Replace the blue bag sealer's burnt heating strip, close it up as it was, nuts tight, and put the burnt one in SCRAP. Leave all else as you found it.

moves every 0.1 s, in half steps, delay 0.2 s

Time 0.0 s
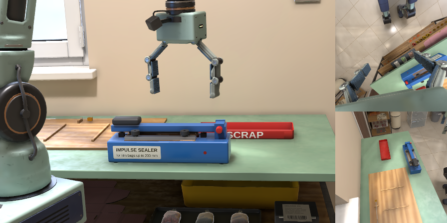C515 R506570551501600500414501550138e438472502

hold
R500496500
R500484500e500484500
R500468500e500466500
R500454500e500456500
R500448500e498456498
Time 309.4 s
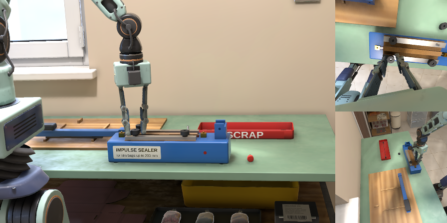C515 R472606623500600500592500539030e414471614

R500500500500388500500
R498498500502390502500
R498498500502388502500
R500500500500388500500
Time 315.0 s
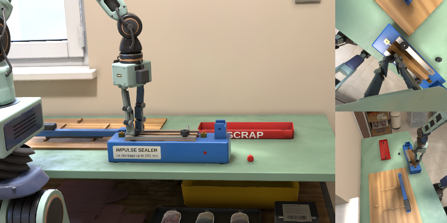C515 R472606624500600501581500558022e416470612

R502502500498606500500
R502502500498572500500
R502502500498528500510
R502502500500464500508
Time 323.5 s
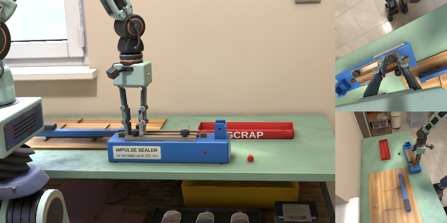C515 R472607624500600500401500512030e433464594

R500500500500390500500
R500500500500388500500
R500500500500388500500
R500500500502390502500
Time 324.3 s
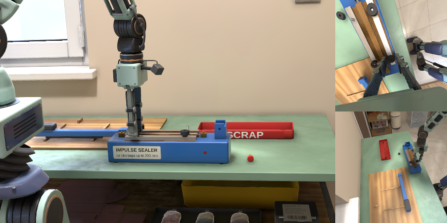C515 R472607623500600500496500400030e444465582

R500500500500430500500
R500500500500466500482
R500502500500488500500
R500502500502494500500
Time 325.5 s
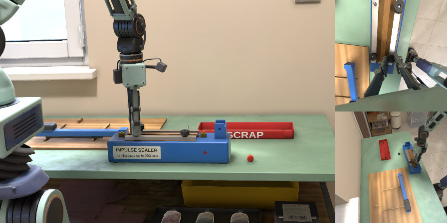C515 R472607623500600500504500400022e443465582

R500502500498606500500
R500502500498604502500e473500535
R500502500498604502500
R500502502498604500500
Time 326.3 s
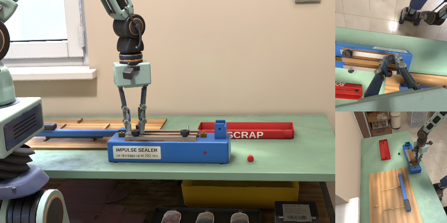C515 R472607623500600500400500496022e432464594

R500502502498606500500
R500502502500604500500
R500502502498604500500
R502502502498604500500
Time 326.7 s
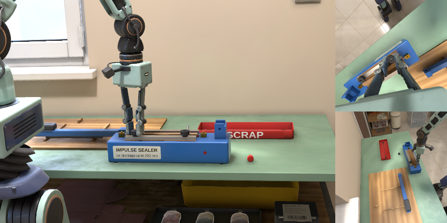C515 R472607623500600500426500567022e427465600

R502502500498604500500
R502502500498600500500
R502502500498570500500
R502502500500534498500
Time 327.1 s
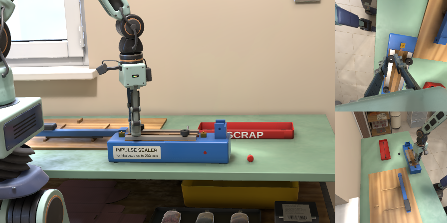C515 R472607623500600500494500600022e422467606

R502502500500514498500
hold
hold
R502502500500502500511
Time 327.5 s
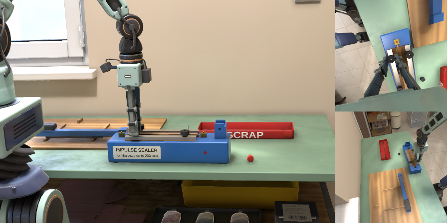C515 R472607623500600500517500599022e421467607

hold
R500502500
hold
R498498500
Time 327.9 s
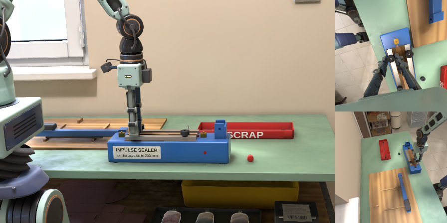C515 R472607623500600500518500598033e421467607

R500482500
R504462502500498500500
R525444512500480500500
R552438523500460500500
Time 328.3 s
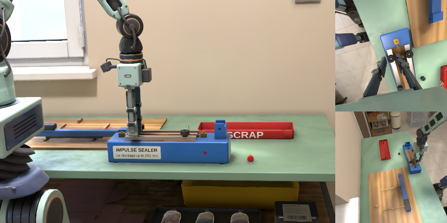C515 R472604623500600500518500598033e419465605

R578456533500452500500
R590482537500450500500
R594506541500450500500
R595516543502450500500
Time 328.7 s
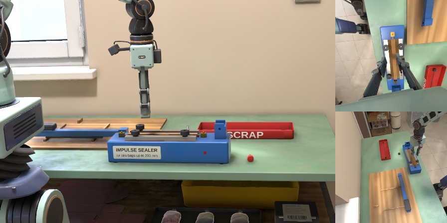C515 R484593629500600500490500599033e425467604

R592526541502452500500
R590534539502452500500
R586546536502452500500
R582556534502452498500
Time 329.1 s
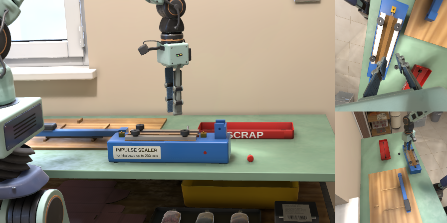C515 R505597638499600499454500589033e441481608

R571570531504452498500
R559576526504454498500
R538572516502460498500
R519560510502470498500
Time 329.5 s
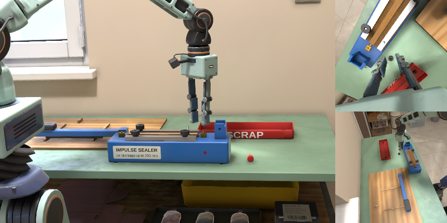C515 R521610644499600499426500567033e455500610

R506534503502484498500
R502510500
R498500500
hold
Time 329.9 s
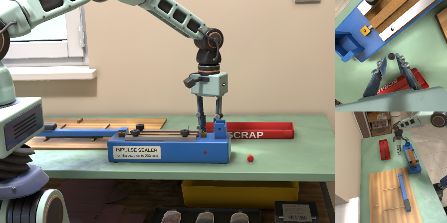C515 R526620646500600499414500552033e459507610

hold
hold
R500504502
R498510502
R498522500
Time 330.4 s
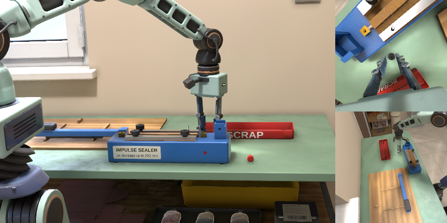C515 R525620646500600500415500552033e458507610

R498532500
R500524500
R500510500500500500483
hold
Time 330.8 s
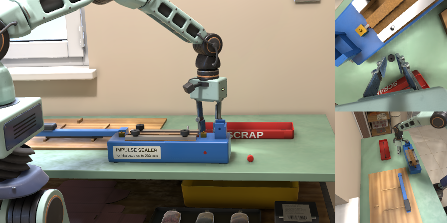C515 R525626646500600500415500552033e459510610

R500502500500498500500
hold
hold
R500500500500500500491
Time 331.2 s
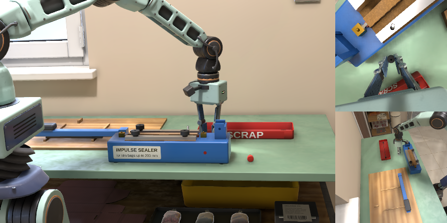C515 R525626647500600500414500551022e459510610

hold
R500494500
R500484500
R498466496500478500500e492474497
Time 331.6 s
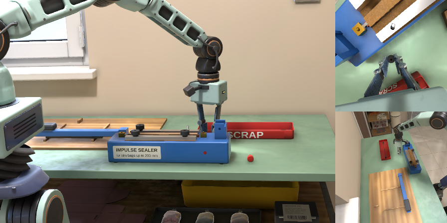C515 R525626647500600500414500551022e459510610

R491452493502438500500e495456486
R487444489502412500500
R482442484500402500500
R478446480500400500500
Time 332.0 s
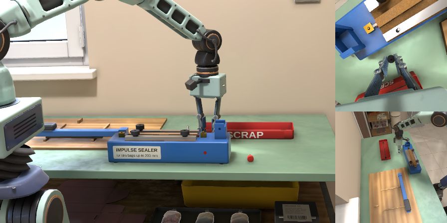C515 R524618646500600501403500524022e458501607

R474450476500400500500
R471454473500402500500
R469456471500400500500
R465464469500402502500
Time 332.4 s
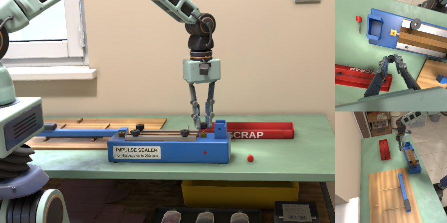C515 R519607641501600500412501452022e456488599

R462472465500402502500
R467488471500410500500
R478510482500430500500
R489518491500454500500
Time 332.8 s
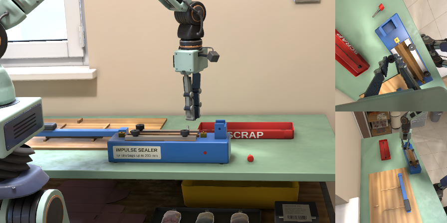C515 R511600634500600500467500406022e455478589

R498512498500480502500
hold
R500500500
hold
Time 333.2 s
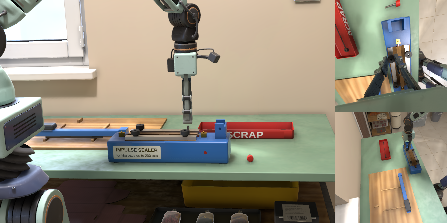C515 R509602632499600500495500400022e456479587

R500502500
R502504498
R502506498
R500508498
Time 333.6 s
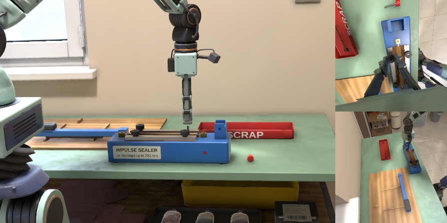C515 R509603632499600500495500400022e456479587

R500510500
R500512500
R500510500
hold
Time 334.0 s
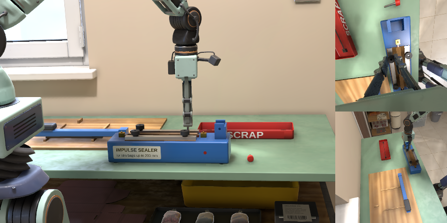C515 R509604632499600500495500400022e457480587

hold
hold
R500498500500500498500
hold
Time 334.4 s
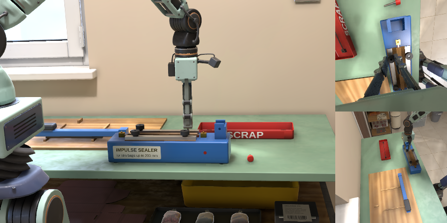C515 R509605632499600500495500400022e457480588

hold
R500506500
R500510500
R500510498
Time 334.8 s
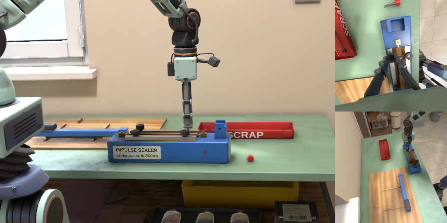C515 R509606632500600500495500400022e457480588

R502504498500506500500
R502504498500544502500
R502504498500584502500
R502504498498602500500e477500534
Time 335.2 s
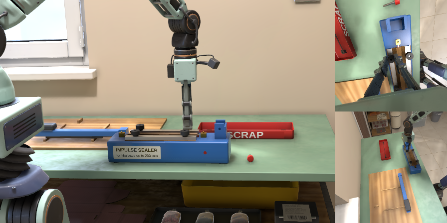C515 R509606632500600500482500402022e457481589

R502504498498606500500
R502504498498606500500
R502504498498608500500
R502504498498608502500
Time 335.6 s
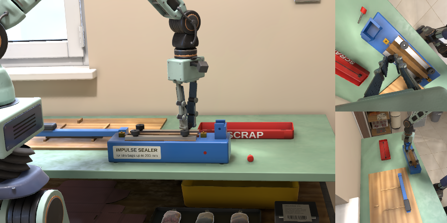C515 R509606632500600501419501441022e452480595

R502504498496606502500
R502504498496606502500
R502504498498608502500
R502504498498606502500
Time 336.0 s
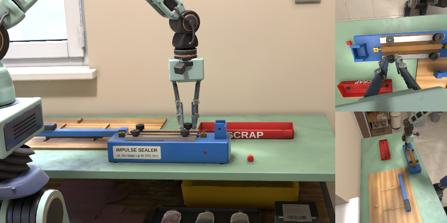C515 R509606632500600500401500516022e448481601

R502506498498606502500
R502506498498606502500e479516536
R502506498498608502500
R502506498498606502500
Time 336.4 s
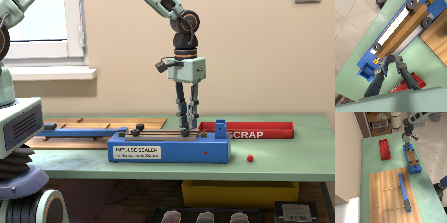C515 R509606632500600501442500581022e444483608

R502506498498606500500
R502506498498606500500
R502506498498608502500
R502506498498606502500
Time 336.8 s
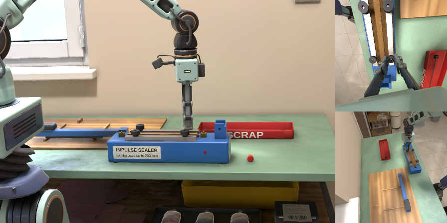C515 R509606632500600501516499599022e440486614

R502506498496608500500
R502506498496608500500
R502506498498608502500e481528532
R502506498498608502500
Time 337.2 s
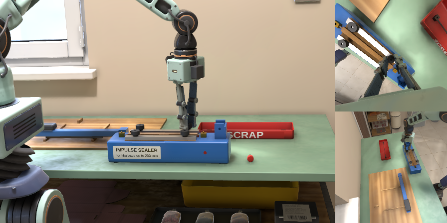C515 R509606632500600501581499559022e436489619

R502506498496608502500
R502506498496606500500
R502506498496602500500
R502506498498570500500
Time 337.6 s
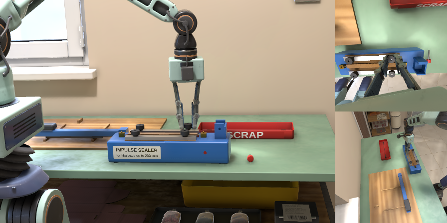C515 R509606632500600501599500485022e432494624

R502506498498526500510
R502506498498466500508
R502506498500416500500
R502506498500394500500e516484482
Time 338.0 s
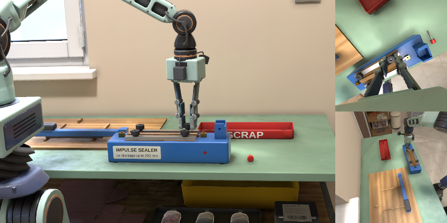C515 R509606632500600500594500466022e431495625

R502504498500388500500
R502504500500386500500
R500498502502388500500
R500498502502388500500
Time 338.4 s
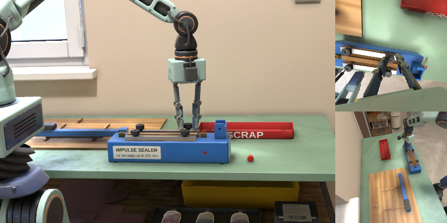C515 R509607632500600500589500545030e435491621

R500500500502390500500
R500500500502386500500
R498500500502388500500e516484474
R500498500502388500500
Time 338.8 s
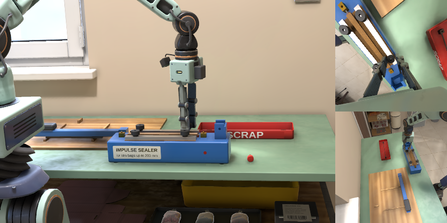C515 R509607632500600500527500596030e440486615

R500500500500388500500
R502500500502388498500
R500500500502388500500
R500498500502390500500
